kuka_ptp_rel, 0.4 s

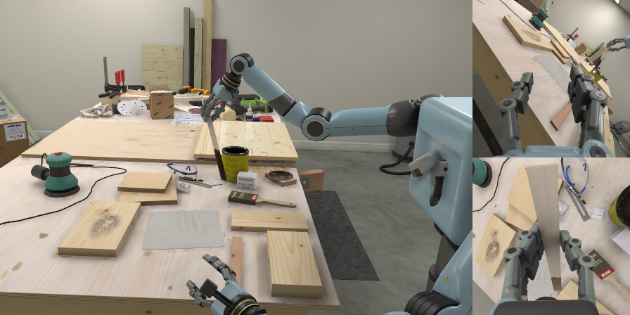R joints 74 19 57 4 -98 45, 718 -459 286, 49 -18 -85, -77 -54 -33, 21. L joints 36 23 62 105 -66 138, 673 254 131, 58 -82 -2, -62 -45 65, 50. Torso joints 435. Camera 605 1017 660, 1 -94 -33, -100 -2 3

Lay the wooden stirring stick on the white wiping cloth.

R: PTP_REL {A1 -1.59, A2 -4.05, A3 -1.56, A4 -2.22, A5 -2.81, A6 17.99}
R: GRIP(12.0)
